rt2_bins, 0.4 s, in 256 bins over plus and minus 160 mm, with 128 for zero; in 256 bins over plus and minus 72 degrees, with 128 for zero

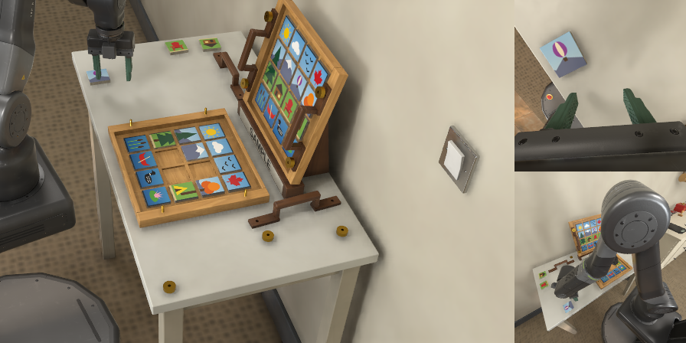R 419 239 877, 1 -1 -100, 85 -52 1, 66. Base. Camera -175 -1270 2019, 43 60 -67, 85 -52 8

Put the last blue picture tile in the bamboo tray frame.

0 116 183 122 128 128 160 102 128 128 128
